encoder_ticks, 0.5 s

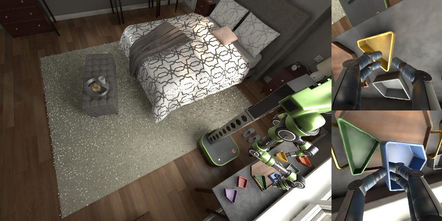R joints -20 4 96 -22 -102 -81, 503 -76 846, -4 32 -95, -11 94 32, 0, tips 0 -8 144, 12 7 146, -12 7 146. L joints 13 -12 104 -19 -76 -125, 413 296 799, -11 -25 -96, 40 88 -27, 21, tips 0 20 145, 12 -18 147, -12 -18 147. Torso joints 699. Base. Camera 40 -1087 2152, -40 28 -87, 44 89 9
1822,2097,3136,1802,884,1131,0,0,-8,144,12,7,146,-12,7,146,2197,1909,3236,1830,1188,625,21,0,20,145,12,-18,147,-12,-18,147,699,0,0,2048

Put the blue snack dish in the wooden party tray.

1759,2124,3067,1809,953,1072,1,0,19,127,12,-17,131,-12,-19,131,2194,1908,3237,1828,1188,627,21,0,20,145,12,-18,147,-12,-18,146,699,0,0,2048
